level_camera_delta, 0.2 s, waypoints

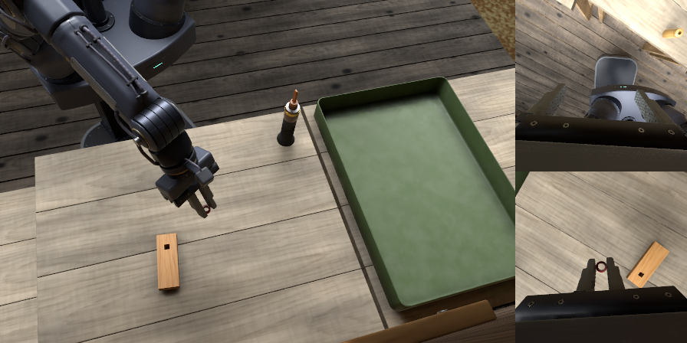R -59 771 327, 33 90 -27, -65 0 -76, 17. L -41 548 802, 0 100 0, -77 0 -64, 110. Base. Camera 904, 5 88 47, 100 -6 0

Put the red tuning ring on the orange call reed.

R530482542500494500483 L500500500500500500500 B500500500
